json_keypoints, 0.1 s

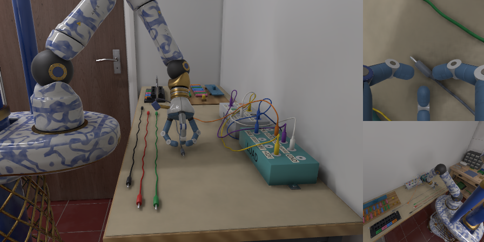R 428 -52 872, 0 -54 -84, -1 84 -54, 28, tips 0 -22 133, 19 11 132, -19 11 133. Base. Camera 361 -862 1215, 8 95 -31, 100 -8 0
{"arm": {"points": [427.4, 12.9, 972.6, 428.2, -72.5, 885.0, 427.6, -32.3, 858.9], "thumb": [0.0, -22.3, 132.7], "index": [18.8, 10.8, 132.4], "middle": [-18.9, 11.1, 132.6]}, "base": [0.0, 0.0, 0.000]}

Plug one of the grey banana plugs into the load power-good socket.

{"arm": {"points": [428.1, 4.6, 963.9, 428.5, -81.5, 877.0, 427.9, -41.4, 850.5], "thumb": [0.0, -22.2, 132.7], "index": [19.6, 10.6, 132.4], "middle": [-19.5, 11.1, 132.6]}}
